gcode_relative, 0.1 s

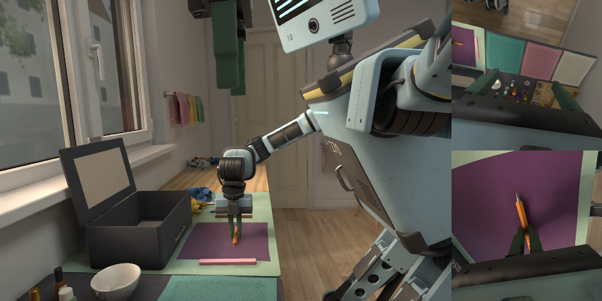R 421 -4 15, 0 0 -100, -100 -1 0, 11. L 361 474 424, 0 0 -100, 0 100 0, 110. Base. Camera 332 792 389, 13 -98 -14, -99 -13 -5

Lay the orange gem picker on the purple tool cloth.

T1 G91 G1 X0.0 Y0.0 Z0.0 A0.0 B0.0 C0.0 S20.9
